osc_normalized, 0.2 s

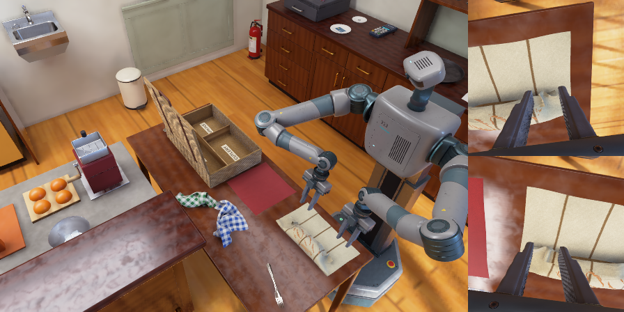R 443 -119 100, 26 0 -97, 0 100 0, 39. L 446 112 101, 26 0 -97, 0 100 0, 40. Base. Camera 1257 481 1403, -39 -58 -71, -82 58 -1

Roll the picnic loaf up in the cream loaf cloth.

[-0.044, -0.001, -0.016, 0.001, 0.031, 0.001, 0.38, -0.048, 0.005, -0.022, 0.000, 0.031, 0.000, 0.38, 0.000, 0.000, 0.000]
